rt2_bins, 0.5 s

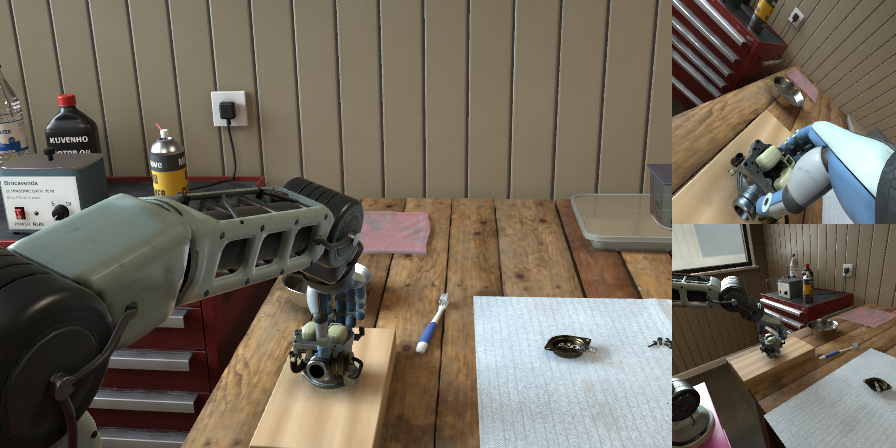R 623 -250 99, 0 -1 -100, 100 1 0, 60, tips 13 3 105, 17 75 106, 3 77 106, -10 75 102, -23 75 92. Camera -267 -422 561, 93 16 -33, 16 -99 -5

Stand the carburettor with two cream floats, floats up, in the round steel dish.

0 128 128 128 128 128 128 123 129 148 126 128 120 129 128 124 128 128 128 128 128 129 128
